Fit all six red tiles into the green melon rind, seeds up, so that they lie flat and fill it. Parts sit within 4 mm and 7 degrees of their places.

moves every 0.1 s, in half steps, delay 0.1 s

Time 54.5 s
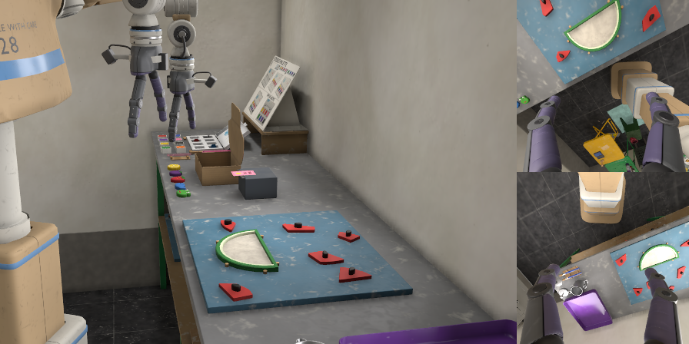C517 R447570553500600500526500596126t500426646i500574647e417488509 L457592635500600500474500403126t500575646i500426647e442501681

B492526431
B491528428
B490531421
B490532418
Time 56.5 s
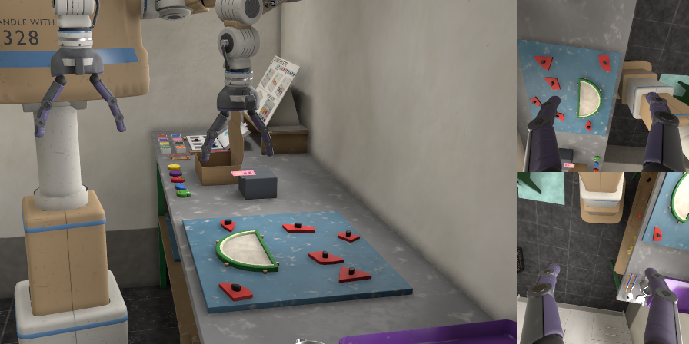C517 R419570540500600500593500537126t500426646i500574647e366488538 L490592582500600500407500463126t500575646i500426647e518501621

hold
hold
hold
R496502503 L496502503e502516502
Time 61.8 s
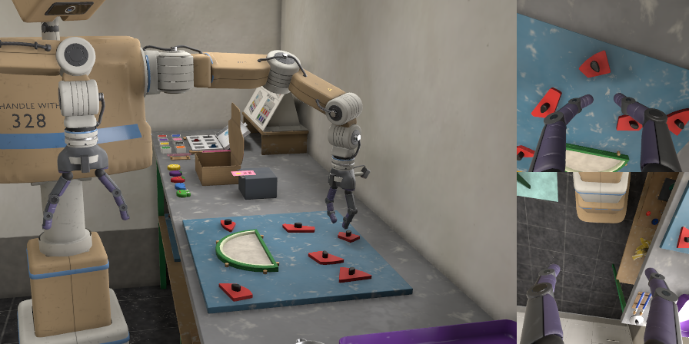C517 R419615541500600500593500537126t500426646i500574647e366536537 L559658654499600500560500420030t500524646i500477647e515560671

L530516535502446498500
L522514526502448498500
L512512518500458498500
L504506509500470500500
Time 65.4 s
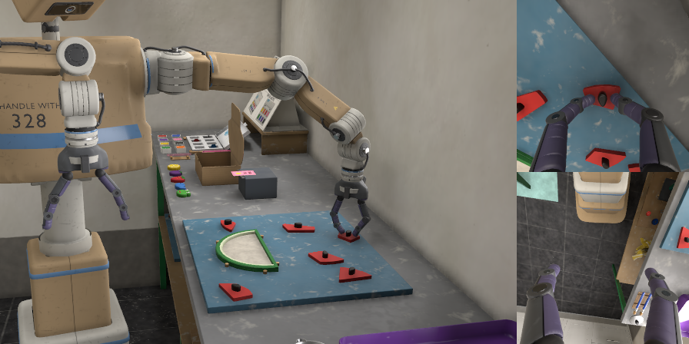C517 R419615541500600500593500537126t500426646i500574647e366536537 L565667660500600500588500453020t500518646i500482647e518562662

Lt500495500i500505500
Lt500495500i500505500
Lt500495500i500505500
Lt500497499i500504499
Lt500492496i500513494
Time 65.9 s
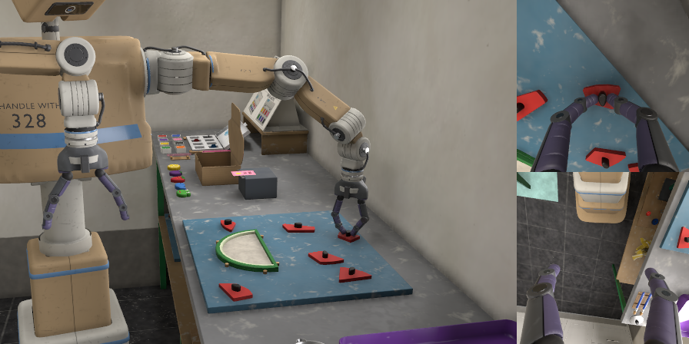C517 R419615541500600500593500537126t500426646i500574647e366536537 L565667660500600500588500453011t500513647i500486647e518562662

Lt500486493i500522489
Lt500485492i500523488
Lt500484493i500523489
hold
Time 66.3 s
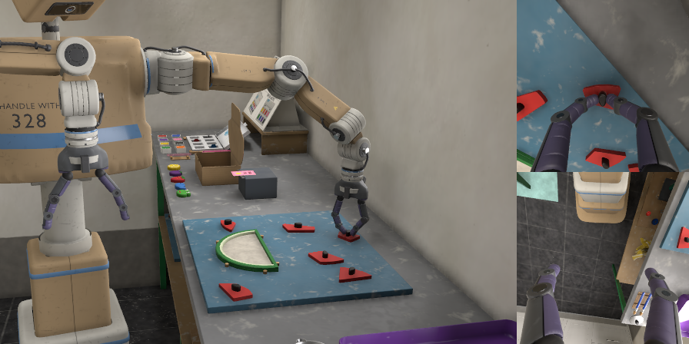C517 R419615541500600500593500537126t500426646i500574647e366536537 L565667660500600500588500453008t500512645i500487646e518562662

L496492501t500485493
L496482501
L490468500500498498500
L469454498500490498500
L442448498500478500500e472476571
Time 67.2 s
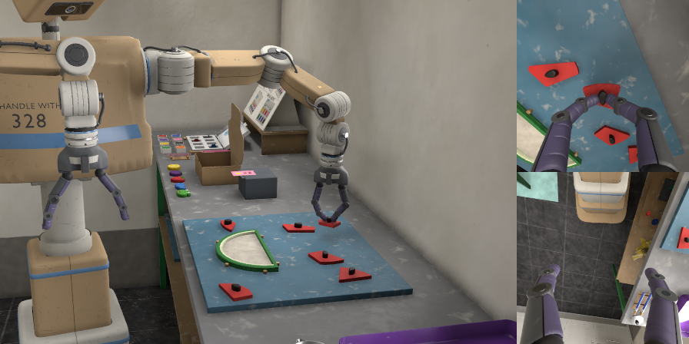C517 R419615541500600500593500537126t500426646i500574647e366537537 L544656658501600500598499481008t500512645i500488646e504558688

L358500487498440502500e446510554
L357500489499440504500e452512543
L357500489499440504500e456512536
L361500488498442502500
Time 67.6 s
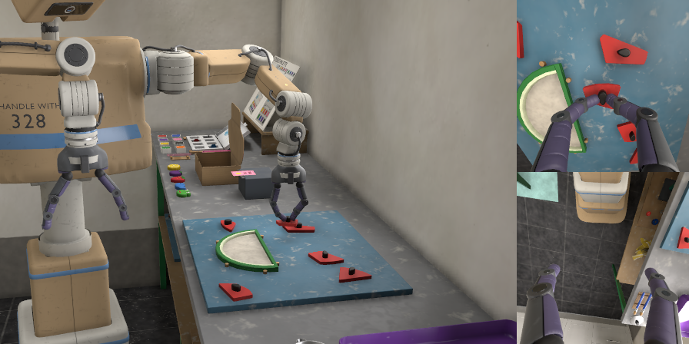C517 R419615541500600500593500537126t500426646i500574647e366536537 L515656656502600501597498523008t500512645i500488646e493559698

L390504490498456502500
L423510494499470504500
L458520496499484504500
L484524499498494502500
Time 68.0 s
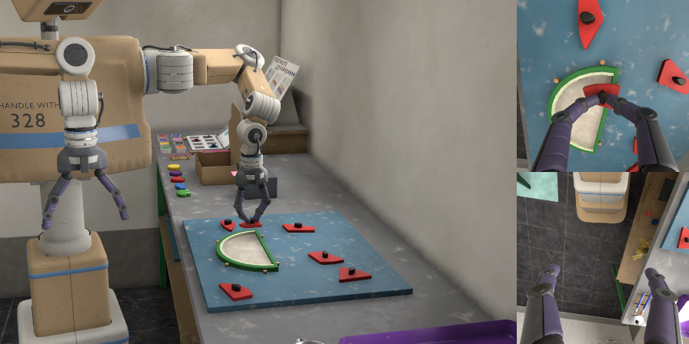C517 R419615541500600500593500537126t500426646i500574647e367536537 L495658654501600501587499549008t500512645i500488646e490561700

L496522501e498520500
L498514500
hold
hold
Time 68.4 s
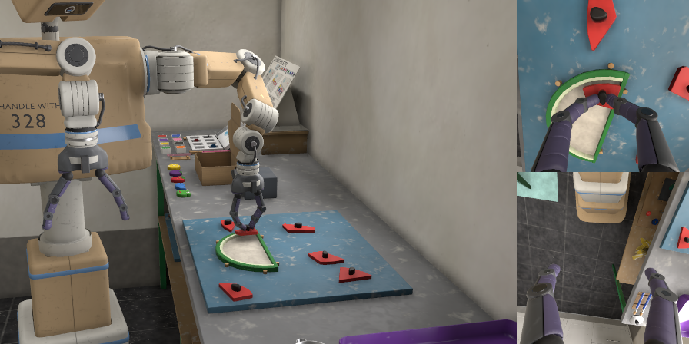C517 R419615541500600500593500537126t500426646i500574647e366537537 L495662654500600500586500550008t500512645i500488646e490563700

hold
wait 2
L498498502
L498500502
hold
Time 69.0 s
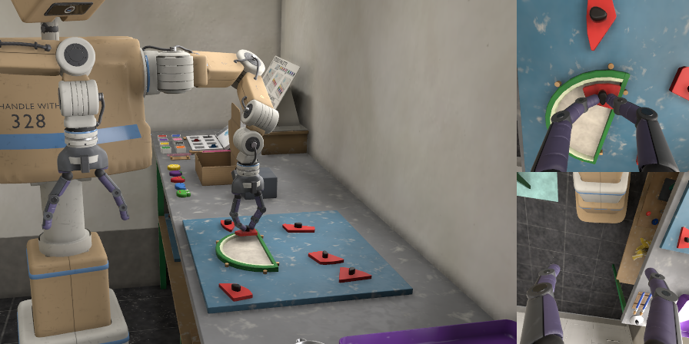C517 R419615541500600500593500537126t500426646i500574647e366537537 L495663654500600500587500550008t500512645i500488646e490563700

hold
hold
L498498500502500502500
L499498496507500505500
L501502496509502504500
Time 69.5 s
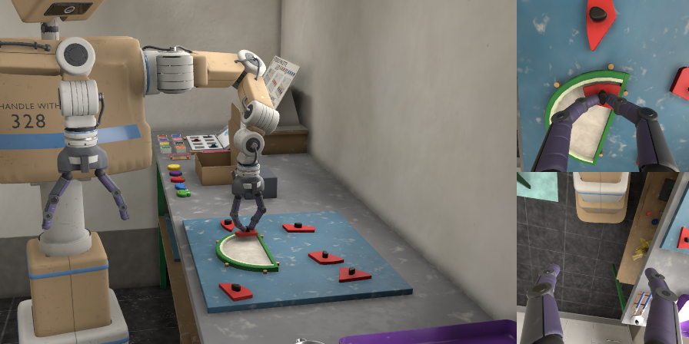C517 R419615541500600500593500537126t500426646i500574647e366537537 L495663654499600502587500550008t500512645i500488646e493563698

L502506498
L498508502502500502500
L497506505500500500500
L497504507500502500500
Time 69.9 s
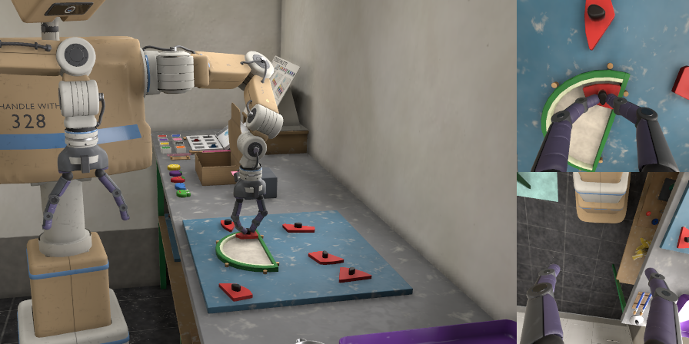C517 R419615541500600500593500537126t500426646i500574647e366537537 L495665654497600505587500549008t500512645i500488646e496564695

L499502506
L498502502500502500500
hold
hold
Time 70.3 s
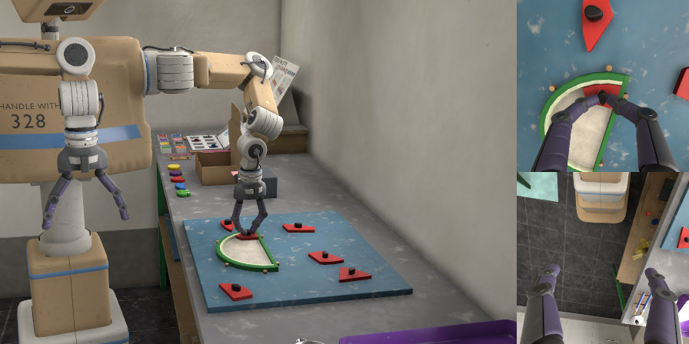C517 R419615541500600500593500537126t500426646i500574647e366537537 L496666655497600505588500548008t500512645i500488646e496564695

L498498502
hold
Lt500487494i500520491
Lt500494498i500509497
L498496500t500501500i500499500
Lt500503500i500498500
L498496500t500504500i500496500
L498486500t500509500i500491500
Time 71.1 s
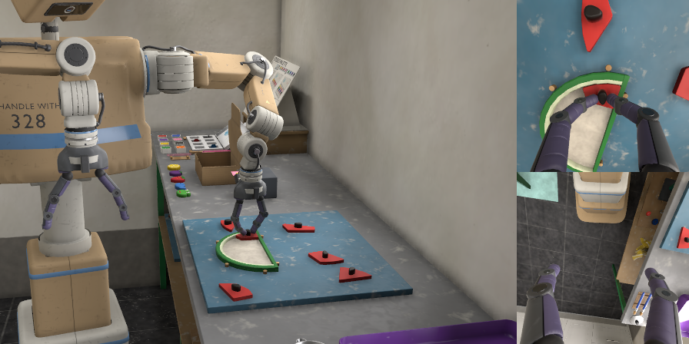C517 R419615541500600500593500537126t500426646i500574647e366537537 L496666655497600505588500548013t500515645i500485646e496564695

L498474500t500509500i500491500
L509468492498488498500t500506500i500494500
L528466476497470496500
L555470452497444496500
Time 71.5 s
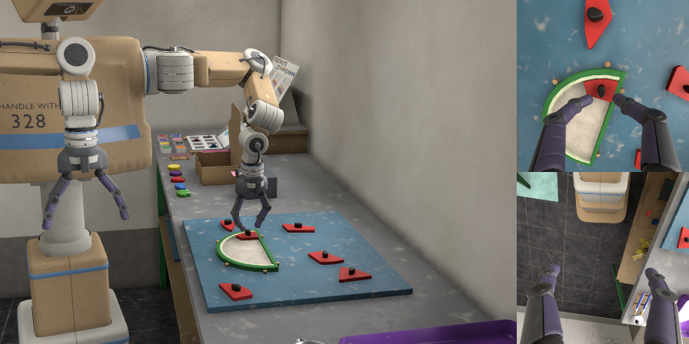C517 R419615541500600500593500537126t500426646i500574647e366537537 L499660652498600503582500557030t500523646i500477646e496562695

L581480428495420495500
L601488414495404495500
L602494411497398496500
L598494412499400496500
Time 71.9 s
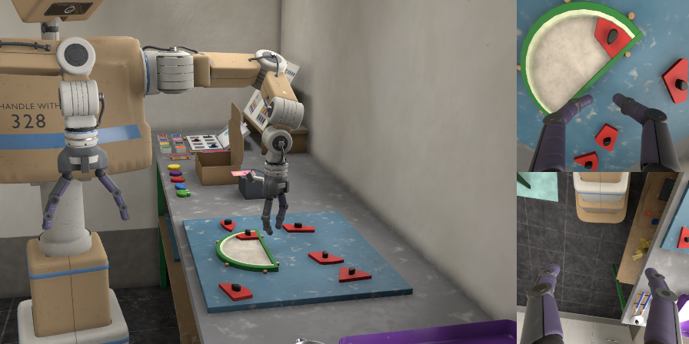C517 R419615541500600500593500537126t500426646i500574647e366537537 L518658636499600500533500594030t500523646i500477646e509561681

L600494412500398498500
L601496414500400498500
L602496413500400498500
L601500414499400496500
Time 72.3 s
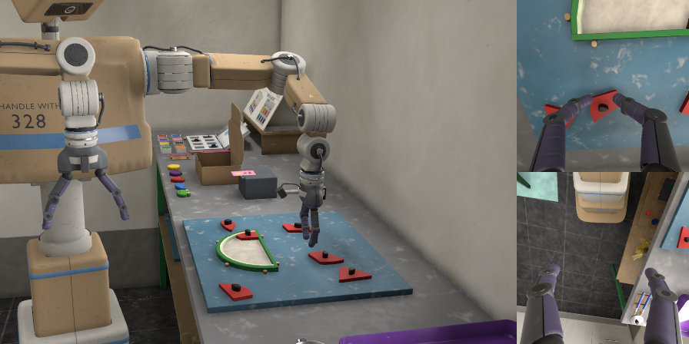C517 R419615541500600500593500537126t500426646i500574647e366537537 L539658617499600500462499593030t500523646i500477646e519560658

L599506416499400496500
L581514430500418498500e507514368
L559524449500440498500
L534518475499468496500
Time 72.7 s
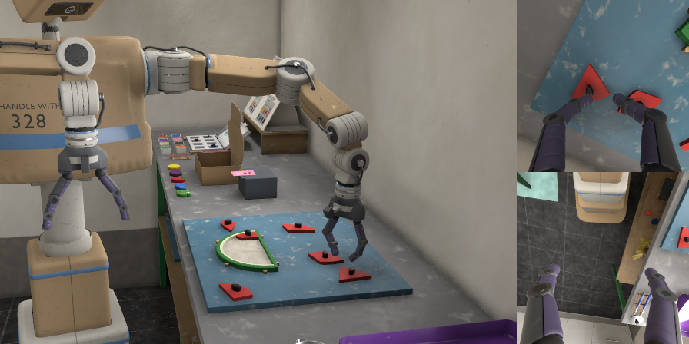C517 R419615540500600500593500537126t500426646i500574647e366536537 L557661601499600500417499556030t500523646i500477646e521562632

L511508496499488496500
hold
hold
hold
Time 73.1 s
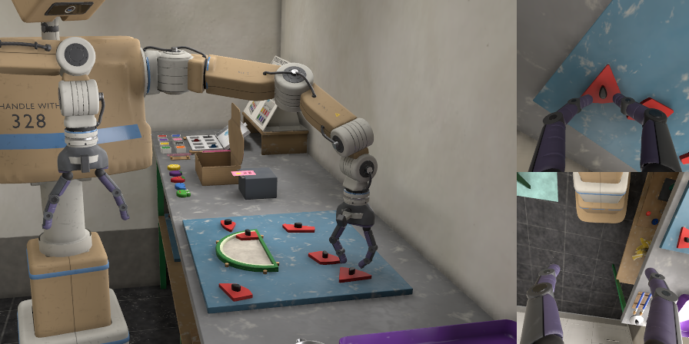C517 R419615541500600500593500537126t500426646i500574647e366536537 L559662600500600500414500551030t500523646i500477646e521563630

hold
hold
L495496505
hold
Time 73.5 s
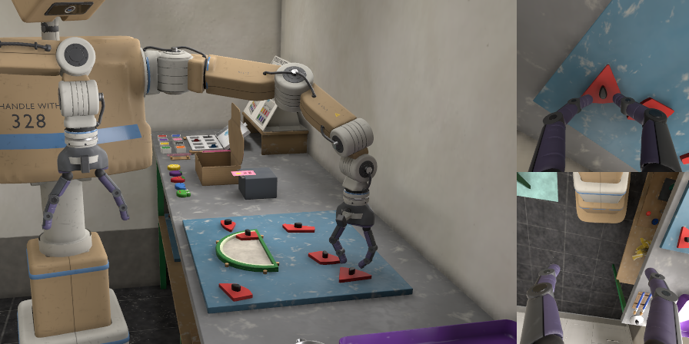C517 R419615540500600500593500537126t500426646i500574647e366536537 L559663600500600500414500551030t500523646i500477646e521563630

hold
hold
L496510503t500496500i500504500
L496524503
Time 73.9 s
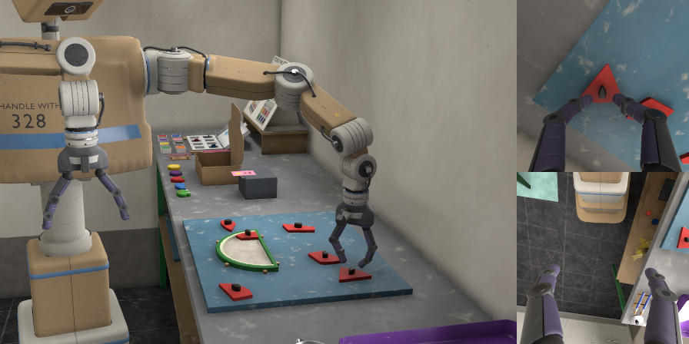C517 R419615541500600500593500537126t500426646i500574647e366536537 L559663601500600500414500551029t500522646i500477646e521564630

L496520501t500496500i500504500
L496508501t500496500i500504500
L496500501t500496500i500504500
Lt500496500i500504500
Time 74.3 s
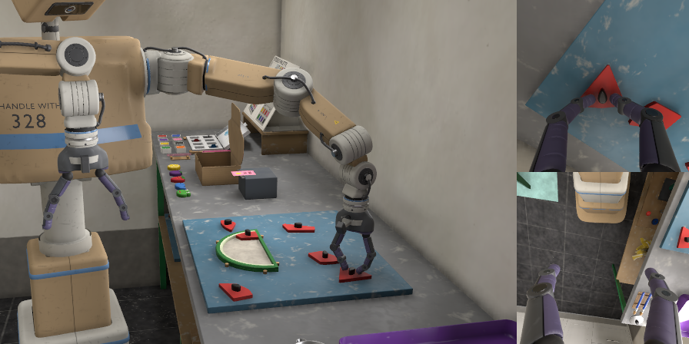C517 R419615541500600500593500537126t500426646i500574647e366536537 L559667601500600500414500551018t500517646i500483646e520566629

Lt500496500i500504500
Lt500496500i500504500
Lt500496500i500505500
Lt500498499i500505498
Lt500492496i500514494
Lt500486493i500522489
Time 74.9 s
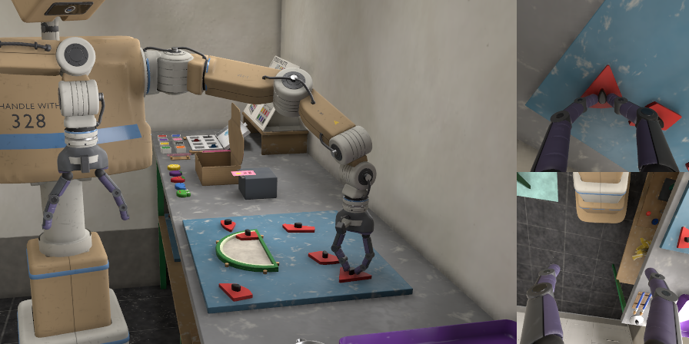C517 R419615541500600500593500537126t500426646i500574647e366536537 L559667601500600500414500551010t500513646i500487646e520566629

Lt500485493i500522489
Lt500485493i500522489
hold
hold
L494494501
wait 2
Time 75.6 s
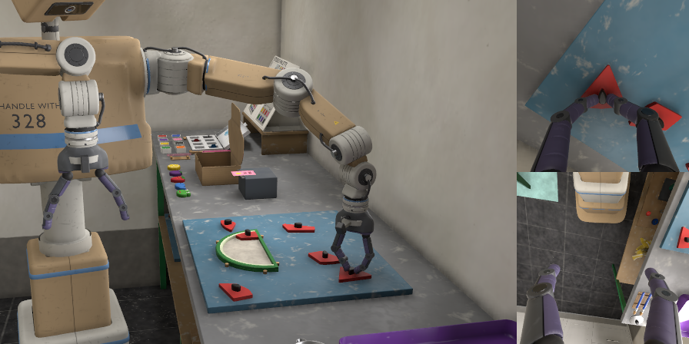C517 R419615541500600500593500537126t500426646i500574647e366536537 L558667601500600500414500551009t500512645i500487646e520566629

hold
L496482503
L493466504500502500500
L483452506500516500500
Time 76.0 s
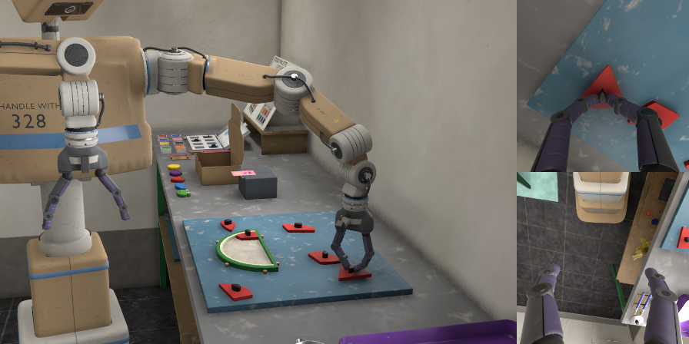C517 R419615540500600500593500537126t500426646i500574647e366536537 L558664601500600500414500552009t500512645i500487646e521564631

L469450508500536500500
L452460514502564500500
L436474517502586502500
L428486519500596502500
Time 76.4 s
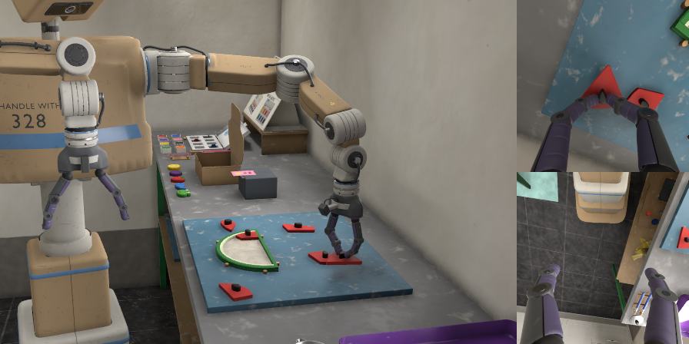C517 R419615541500600500593500537126t500426646i500574647e366536537 L550657603501600500443500582009t500512645i500487646e522559641

L426492519500596502500
L427496521500596500500
L429496521500598500500
L429496521500596502500
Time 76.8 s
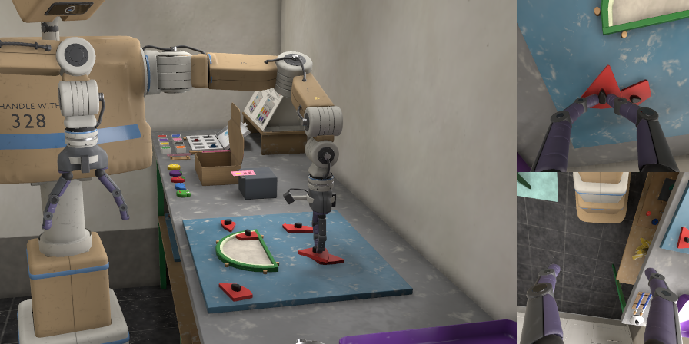C517 R419615541500600500593500537126t500426646i500574647e366536537 L535656607501600500510500600009t500512645i500487646e521559652

L428496519500598502500
L428498519500598502500
L429498521502598502500
L429496521502596500500
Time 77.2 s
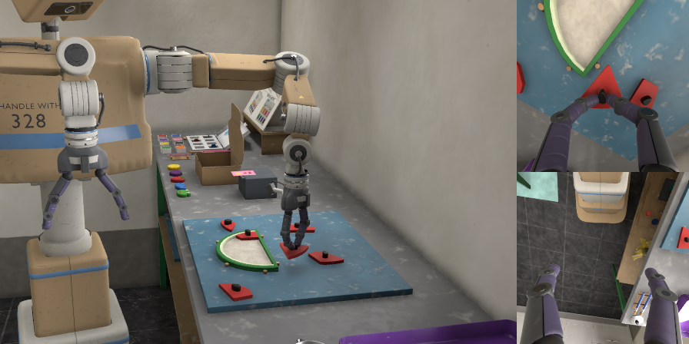C517 R419615541500600500593500537126t500426646i500574647e366536537 L521656611500600500572500570009t500512645i500487646e519559657

L429496521500598500500
L428496519500598502500
L432498518500592502500
L444502516500574502500
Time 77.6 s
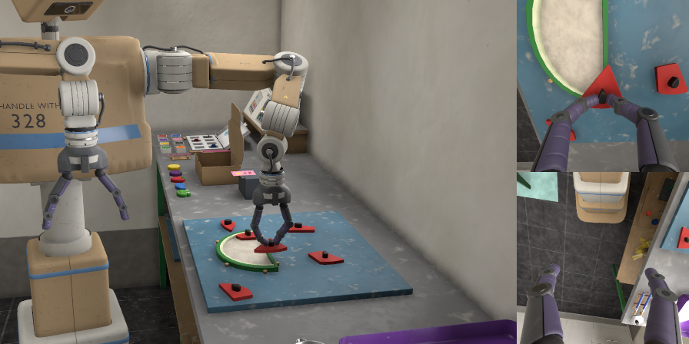C517 R419615541500600500593500537126t500426646i500574647e366536537 L507656615501600500600499507009t500512645i500487646e519560660

L462506512500550500500
L481516506500526500500
L492522502
L496520501
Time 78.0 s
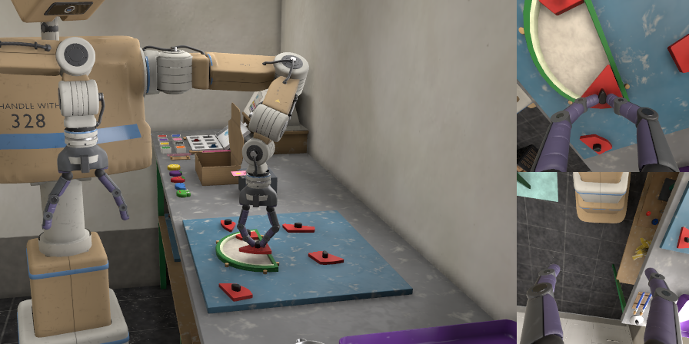C517 R419615541500600500593500537126t500426646i500574647e366536537 L502660616500600500599500483009t500512645i500487646e519561658

L498514502
hold
hold
hold
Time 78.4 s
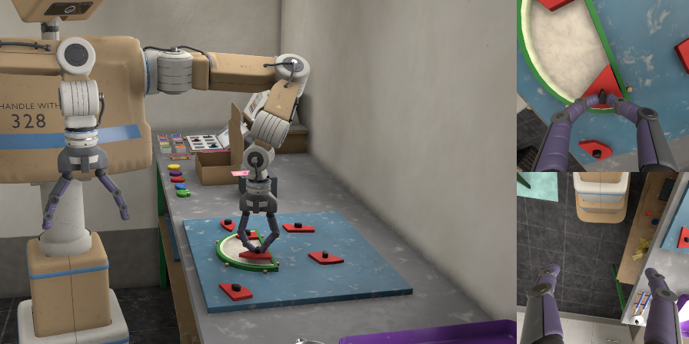C517 R419615541500600500593500537126t500426646i500574647e366536537 L502662617500600500599500484009t500512645i500487646e519561657

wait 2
L498498498
hold
L498498500
hold
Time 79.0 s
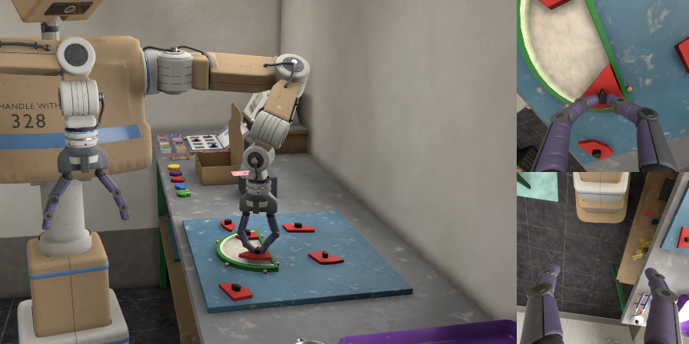C517 R419615541500600500593500537126t500426646i500574647e366536537 L502662616500600500599500484009t500512645i500487646e519561657

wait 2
L498498500500502500500
L498500500
L498504500
L498506500
L498506500
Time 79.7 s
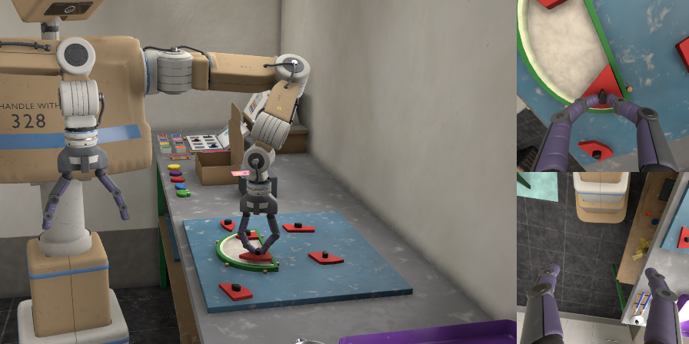C517 R419615541500600500593500537126t500426646i500574647e366536537 L502663616500600500599500483009t500512645i500487646e520561656

L502506498
L501504496500498500500
L499502496
L498500498
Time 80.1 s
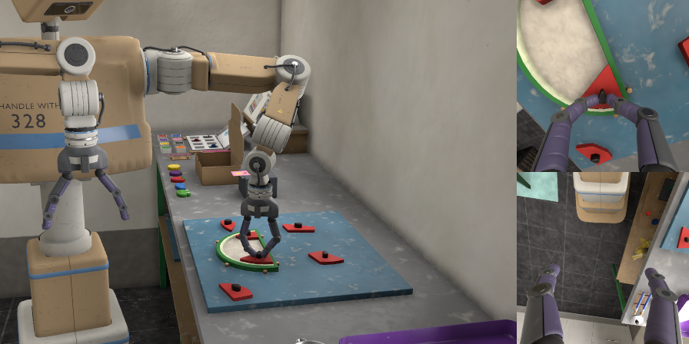C517 R419615541500600500593500537126t500426646i500574647e366536537 L503665615500600500599500484009t500512645i500487646e520562655

hold
L498498502
hold
hold
Lt500490496i500515494
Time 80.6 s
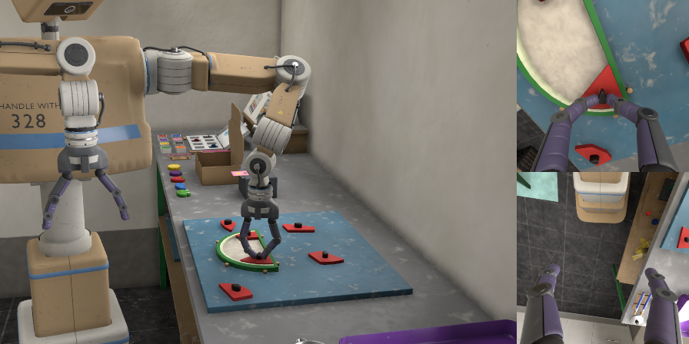C517 R419615541500600500593500537126t500426646i500574647e366536537 L503666615500600500599500484009t500512645i500487646e520562655

L498494500t500498499i500504499
L498492500t500502500i500499500
L498490500t500504500i500497500
L496482501t500507500i500494500
L497474505500496500500t500509500i500491500
